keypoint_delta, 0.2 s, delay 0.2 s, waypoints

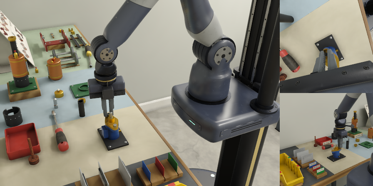R -103 575 819, 0 100 1, 98 -1 21, 9. Base. Camera 1519, 0 52 85, 100 0 0

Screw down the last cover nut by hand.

R500500498513500519487500481 B500500500
